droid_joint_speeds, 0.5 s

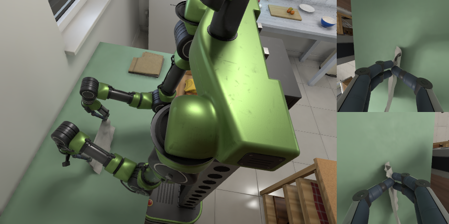R joints -12 7 107 -5 -99 -164, 460 -131 266, -41 3 -91, -91 8 41, 0, tips 0 -7 142, 12 6 144, -12 6 144. L joints -16 9 104 -5 -99 -162, 464 101 266, -41 -2 -91, 91 5 -41, 0, tips 0 6 142, 12 -7 145, -12 -8 145. Torso joints 657. Base. Camera 127 419 1190, 0 -58 -82, -99 -13 9

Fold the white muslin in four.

[0.05, 0.19, -0.43, 0.02, 0.20, -0.03, 1.00, 0.000, 0.000, 0.000, 0.000, 0.000, 0.000, 0.000, 0.000, 0.000, 0.05, 0.19, -0.44, 0.04, 0.20, -0.03, 1.00, 0.000, 0.000, 0.000, 0.000, 0.000, 0.000, 0.000, 0.000, 0.000, 0.000, 0.000, 0.000, 0.000]
